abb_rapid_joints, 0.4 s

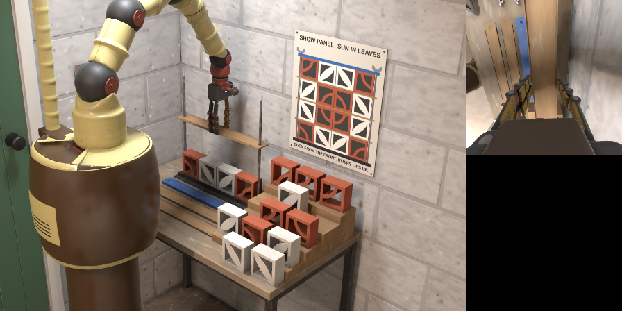R joints -15 39 27 76 0 38 -80, 666 167 287, 0 0 -100, 100 8 0, 57. Torso joints 410. Base. Camera -917 -1638 1255, 61 67 -41, 74 -67 1
MoveAbsJ [-14.5,38.8,27.3,75.9,0.3,37.6,-80.0], vmax, fine, tool0;
g_MoveTo 57.0;
Set_torso [409.7];
Set_base [0.0,0.0,0.0];

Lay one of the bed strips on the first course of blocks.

MoveAbsJ [-14.5,41.3,28.0,74.6,0.3,35.5,-80.1], vmax, fine, tool0;
g_MoveTo 45.6;
Set_base [0.2,-0.1,0.0];
